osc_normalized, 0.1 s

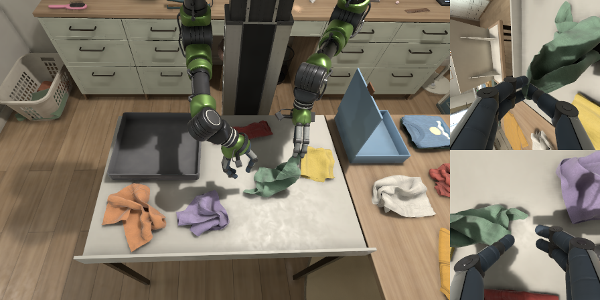R 414 -84 117, 21 20 -96, 17 -97 -17, 30, tips 0 -24 145, 12 23 147, -12 23 147. L 387 99 182, 80 -8 -60, -59 9 -80, 0, tips 0 6 146, 12 -4 148, -12 -4 147. Base. Camera 828 -177 868, -55 5 -83, 4 100 3

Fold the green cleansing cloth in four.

[0.000, 0.000, 0.000, 0.000, 0.000, 0.000, 0.52, 0.000, 0.000, 0.000, 0.000, 0.000, 0.000, 0.000, 0.000, 0.000, 0.031, 0.009, 0.056, -0.006, -0.003, -0.036, 1.00, 0.000, 0.000, 0.000, 0.000, 0.000, 0.000, 0.000, 0.000, 0.000, 0.000, 0.000, 0.000]
